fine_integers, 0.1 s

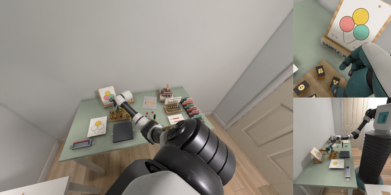R 597 -328 871, 10 31 -95, 95 -30 0, 20, tips 15 22 124, 16 71 126, 6 43 75, -10 40 66, -22 40 59. Base. Head -51 44. Camera 46 -68 1531, 45 -56 -70, -78 -63 0
59665,-32760,87089,-23586,-17250,-3904,2006,1492,2210,12406,1556,7100,12562,605,4333,7456,-1008,3993,6624,-2151,3952,5948,0,0,0,-8892,7666

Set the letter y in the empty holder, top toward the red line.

59434,-32613,84866,-23585,-17245,-3901,2004,1500,2215,12407,1535,7120,12562,601,4331,7463,-1012,3998,6652,-2128,3952,5962,-3,-5,-2,-8880,7666
